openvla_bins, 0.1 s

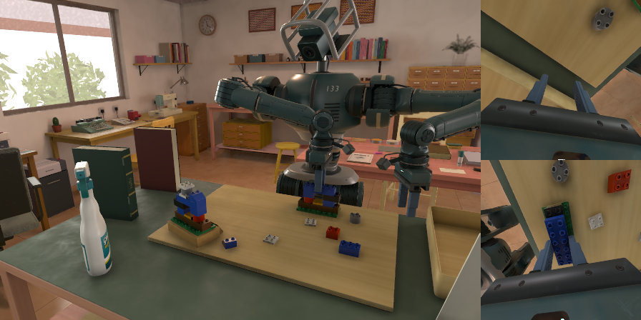R 250 81 982, 3 96 30, -46 27 -84, 30. L 455 131 854, 3 96 29, 9 -29 95, 50. Base. Camera 474, -3 -96 -29

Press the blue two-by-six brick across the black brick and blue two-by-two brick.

128 129 128 128 128 128 1 128 128 128 128 128 128 115 128 128 128
